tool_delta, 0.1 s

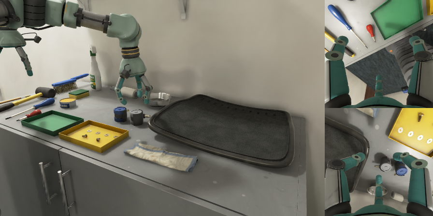R -92 249 798, 8 99 6, -79 3 61, 74, tips 0 -45 146, 39 23 146, -39 23 146. L -562 167 894, 0 100 0, 87 0 -50, 142, tips 0 82 147, 71 -41 147, -71 -41 147. Camera 383, 0 34 94, 100 0 0

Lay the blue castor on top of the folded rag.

R485564499499506507499t500500500i500500500m500500500 L500500500500500500500
